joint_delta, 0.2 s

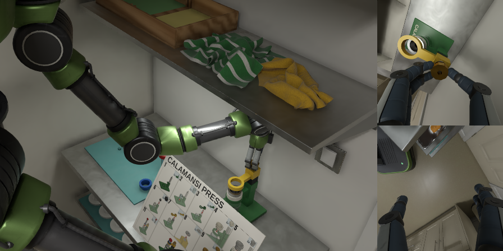R joints 0 39 37 0 -116 0, 601 -220 113, 0 0 -100, 100 0 0, 126, tips 0 -75 146, 12 74 147, -12 74 147. L joints 9 26 76 -30 -76 -130, 655 365 216, -1 -1 -100, 52 85 -1, 24, tips 0 22 145, 12 -20 146, -12 -19 146. Torso joints 834. Base. Camera 330 -596 1088, 8 80 -59, 100 -7 4

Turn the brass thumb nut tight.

R500499502500499500500 L529463557666603205485t500491497i500507498m500507498 B500500500
